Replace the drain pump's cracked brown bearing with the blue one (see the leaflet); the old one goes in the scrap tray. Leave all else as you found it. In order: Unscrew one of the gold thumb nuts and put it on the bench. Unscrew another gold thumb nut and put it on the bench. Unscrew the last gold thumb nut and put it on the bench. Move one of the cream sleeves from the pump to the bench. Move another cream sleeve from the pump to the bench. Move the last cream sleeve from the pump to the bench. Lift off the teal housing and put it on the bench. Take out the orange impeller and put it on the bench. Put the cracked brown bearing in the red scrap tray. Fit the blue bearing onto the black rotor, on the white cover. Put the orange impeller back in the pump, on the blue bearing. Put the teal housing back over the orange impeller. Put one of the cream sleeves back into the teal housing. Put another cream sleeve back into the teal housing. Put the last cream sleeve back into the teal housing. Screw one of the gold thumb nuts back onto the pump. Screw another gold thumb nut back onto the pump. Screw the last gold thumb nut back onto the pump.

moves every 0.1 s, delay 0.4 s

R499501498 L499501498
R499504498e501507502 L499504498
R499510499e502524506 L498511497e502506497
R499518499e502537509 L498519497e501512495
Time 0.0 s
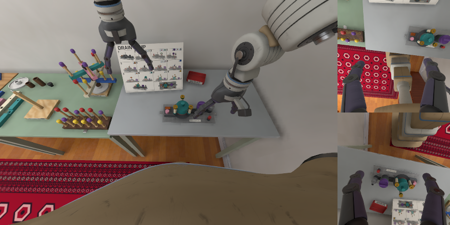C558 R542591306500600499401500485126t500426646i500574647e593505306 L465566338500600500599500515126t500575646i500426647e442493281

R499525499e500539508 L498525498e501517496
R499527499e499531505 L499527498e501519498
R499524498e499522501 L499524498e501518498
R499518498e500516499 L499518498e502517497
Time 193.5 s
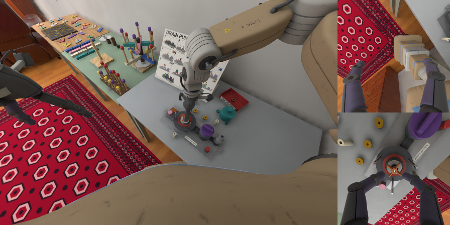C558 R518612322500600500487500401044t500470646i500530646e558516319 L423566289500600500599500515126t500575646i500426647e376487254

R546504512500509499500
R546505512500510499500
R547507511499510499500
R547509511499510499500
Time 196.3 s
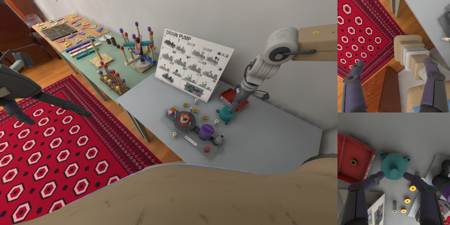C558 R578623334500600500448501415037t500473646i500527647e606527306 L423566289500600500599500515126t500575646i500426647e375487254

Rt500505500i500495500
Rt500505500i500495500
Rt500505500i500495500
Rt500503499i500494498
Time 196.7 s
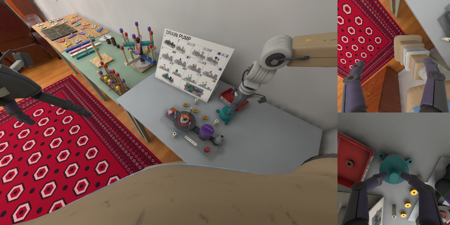C558 R578626334500600501448501415026t500479646i500522647e606529306 L422566289500600500599500515126t500575646i500426647e375487254

R498499502t500511495i500482493
R498490502t500519491i500472486
R496478501500499500500t500521490i500470484
R489466499500497500500t500521490i500469484
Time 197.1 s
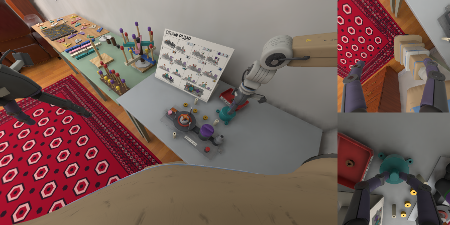C558 R578626334500600501448501415018t500483647i500518647e606529306 L423566289500600500599500515126t500575646i500426647e375487254

R479459498499495500500e511479485
R468459497499493500500e503476490
R460465495499491500500
R455471494499489499500
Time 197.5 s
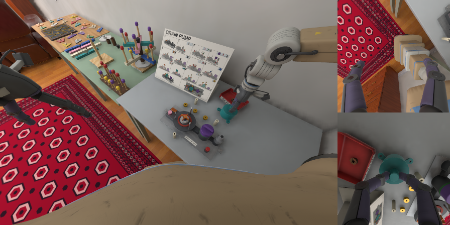C558 R577617333500600501450501414015t500485646i500517646e606524304 L422566289500600500599500515126t500575646i500426647e375487253

R452477494499489500500e491483499
R449481493500488500500e489484500
R448485493500488500500e487488501
R447490493499487500500e485492502
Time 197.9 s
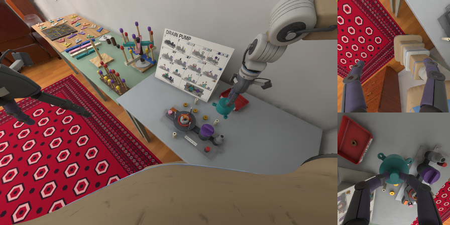C558 R561601330500600501462501408015t500485645i500517646e597513308 L422566289500600500599500515126t500575646i500426647e375487254

R447493493499487500500
R448498493500488500500
R453503495500489500500
R465508497500492501500
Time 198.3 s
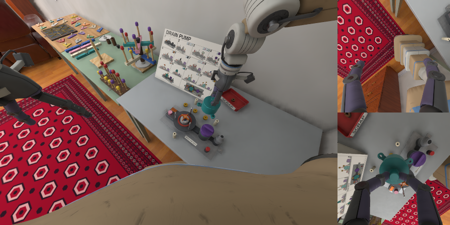C558 R539594326500600501479501402015t500485645i500517646e579505312 L423566289500600500599500515126t500575646i500426647e376487254

R478511499500495501500
R489509501
R496504503500499500500
hold
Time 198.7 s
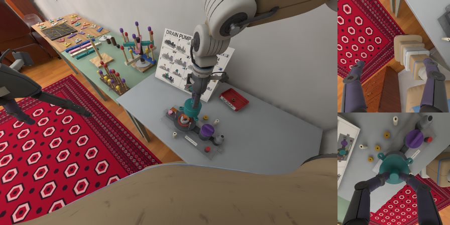C558 R521595322500600501495501400015t500485645i500517646e563506315 L423566289500600500599500515126t500575646i500426647e376487254

hold
R498502503499502500500
R498504504499504499500
R499507504
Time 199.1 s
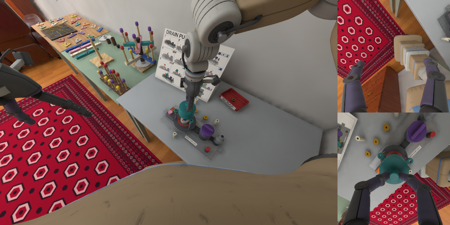C558 R518597322500600501497501400015t500485645i500517646e560507316 L423566289500600500599500515126t500575646i500426647e376487254

R498508503
R498509503
R498509503
hold
hold
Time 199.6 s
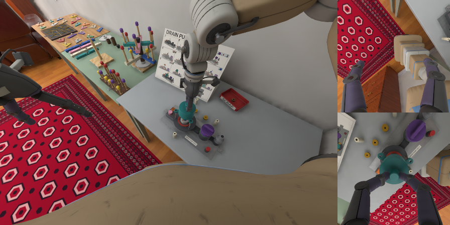C558 R518598322500600500494500400015t500485645i500517646e559509316 L423566289500600500599500515126t500575646i500426647e376487254

R499501503
hold
hold
R498501503
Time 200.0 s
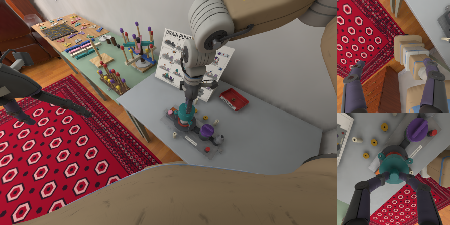C558 R518601322500600500494500400015t500485645i500517646e559510317 L423566289500600500599500515126t500575646i500426647e376487254

R498506503
R498516503
R498525503
R499529503e522515505
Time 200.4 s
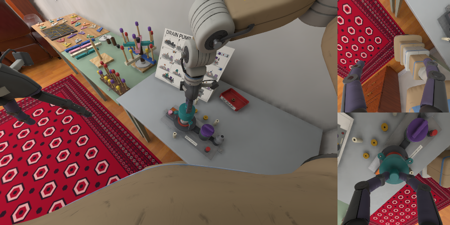C558 R518601322500600500494500400015t500485645i500517646e559510317 L423566289500600500599500515126t500575646i500426647e376487254

R499525503e523512504
R499518502e524509503
R498511502e523504501
hold
